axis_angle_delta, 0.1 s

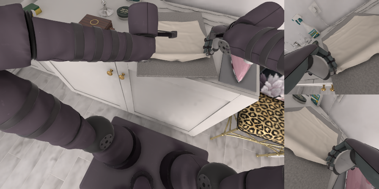R 544 -87 908, 3 1 -100, 94 34 3, 0, tips 15 36 138, 24 48 140, 6 47 140, -9 36 58, -23 35 52. L 454 164 909, 3 1 -100, -94 -34 -3, 0, tips 16 -37 139, 23 -48 140, 7 -47 140, -9 -36 57, -23 -36 52. Camera 30 23 1358, 43 17 -89, 36 -93 0

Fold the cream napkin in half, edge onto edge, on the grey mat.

right position: 0.6 0.2 -1.5; rotation: 0.18 0.94 0.30 0.1; thumb: 0.1 0.6 -0.2; index: -0.1 -0.4 -0.2; middle: 0.0 -0.3 -0.2; ring: 0.0 -0.1 0.0; little: 0.0 0.0 0.0
left position: 0.6 0.2 -1.6; rotation: -0.43 0.89 0.17 0.1; thumb: 0.0 -0.6 -0.2; index: -0.1 0.4 -0.2; middle: 0.0 0.3 -0.2; ring: 0.0 0.1 0.0; little: 0.0 0.0 0.0
